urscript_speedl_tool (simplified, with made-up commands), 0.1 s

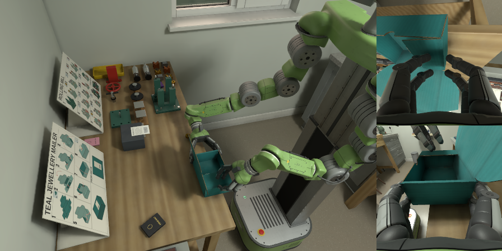R 122 997 741, 26 29 -92, -96 0 -27, 125, tips 18 -71 147, 18 70 147, -18 69 148, -18 -70 148. L 180 941 569, -58 81 7, 14 18 -98, 28, tips 18 20 147, 18 -24 147, -18 -20 146, -18 20 146. Base. Camera 1893, 3 72 69, 100 -4 0

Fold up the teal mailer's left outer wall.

right: speedl(in_tool([0.000, 0.000, 0.000, 0.00, 0.00, 0.00]), a=5)
right: rq_move(33)
right: set_thumb([-0.009, -0.010, 0.000])
right: set_index([0.000, 0.010, 0.000])
right: set_middle([0.000, 0.010, 0.000])
right: set_ring([0.000, -0.009, 0.000])
left: speedl(in_tool([0.033, -0.006, 0.023, -0.57, -0.32, 0.06]), a=5)
left: rq_move(217)
left: set_thumb([0.010, 0.059, 0.028])
left: set_index([0.000, -0.062, 0.030])
left: set_middle([0.000, -0.081, 0.039])
left: set_ring([0.000, 0.081, 0.039])
set_base([0.000, 0.000, 0.00])
